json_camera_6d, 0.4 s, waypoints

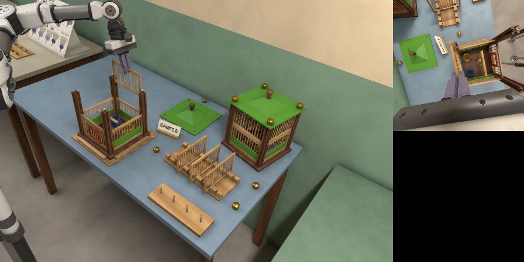R -273 -243 1218, 13 86 49, -64 45 -63, 5. Base. Camera 889, 7 -78 -63
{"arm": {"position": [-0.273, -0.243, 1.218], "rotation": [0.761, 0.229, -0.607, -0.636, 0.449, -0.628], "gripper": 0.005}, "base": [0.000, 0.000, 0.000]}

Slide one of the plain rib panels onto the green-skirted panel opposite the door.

{"arm": {"position": [-0.277, -0.199, 1.254], "rotation": [0.761, 0.228, -0.607, -0.635, 0.450, -0.628], "gripper": 0.000}, "base": [0.000, 0.000, 0.000]}
